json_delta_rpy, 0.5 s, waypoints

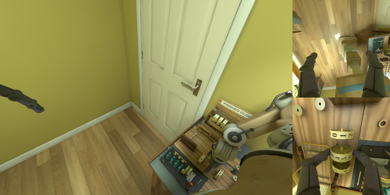R 133 -473 43, 2 -17 -98, -13 98 -17, 52, tips 0 -34 146, 0 35 146. L 400 160 530, 0 0 -100, 0 -100 0, 126, tips 0 75 146, 0 -74 147. Base. Head -30 40. Camera 88 -45 739, 66 -38 -65, -50 -87 0

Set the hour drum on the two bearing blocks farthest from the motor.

{"right": {"position": {"x": 34.9, "y": 41.4, "z": 66.0}, "rotation": {"roll": -4.4, "pitch": -3.8, "yaw": 0.2}, "grip": 0.30, "thumb": {"thumb_x": 0.0, "thumb_y": 14.5, "thumb_z": -3.1}, "index": {"index_x": 0.0, "index_y": -19.3, "index_z": -4.6}}, "left": {"position": {"x": -0.6, "y": 0.1, "z": 0.2}, "rotation": {"roll": -0.1, "pitch": -0.1, "yaw": 0.0}}, "base": {"forward": -0.4, "left": 0.0, "turn_left": 0.0}, "head": {"pan": 0.1, "tilt": 0.0}}
